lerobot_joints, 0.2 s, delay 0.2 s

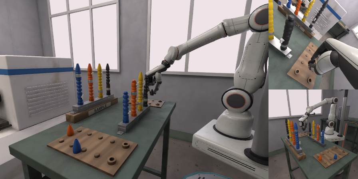R joints -5 -14 126 15 42 -53, 514 117 914, 1 0 -100, 86 51 0, 4, tips 21 49 176, 22 86 178, 9 62 95, -14 58 84, -30 58 76. Torso joints 352. Base. Camera -70 804 1108, 73 -65 -20, -66 -75 1
{"j1.pos": -5.2, "j2.pos": -13.6, "j3.pos": 126.0, "j4.pos": 15.0, "j5.pos": 41.7, "j6.pos": -52.8, "grip.pos": 3, "thumb_x.pos": 21.2, "thumb_y.pos": 48.9, "thumb_z.pos": 176.0, "index_x.pos": 22.0, "index_y.pos": 86.0, "index_z.pos": 177.7, "middle_x.pos": 9.3, "middle_y.pos": 62.1, "middle_z.pos": 94.7, "ring_x.pos": -13.8, "ring_y.pos": 58.0, "ring_z.pos": 84.2, "little_x.pos": -30.4, "little_y.pos": 58.0, "little_z.pos": 75.8, "t1.pos": 351.6, "forward.pos": 0.0, "left.pos": 0.0, "turn_left.pos": 0.0}

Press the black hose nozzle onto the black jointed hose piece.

{"j1.pos": -10.3, "j2.pos": -17.8, "j3.pos": 117.3, "j4.pos": 2.3, "j5.pos": 54.2, "j6.pos": -42.2, "grip.pos": 0, "thumb_x.pos": 24.5, "thumb_y.pos": 72.6, "thumb_z.pos": 167.5, "index_x.pos": 26.8, "index_y.pos": 61.5, "index_z.pos": 168.9, "middle_x.pos": 9.4, "middle_y.pos": 63.2, "middle_z.pos": 89.3, "ring_x.pos": -14.7, "ring_y.pos": 60.6, "ring_z.pos": 79.9, "little_x.pos": -30.4, "little_y.pos": 59.0, "little_z.pos": 72.8, "t1.pos": 351.6, "forward.pos": 0.1, "left.pos": 0.0, "turn_left.pos": 0.0}
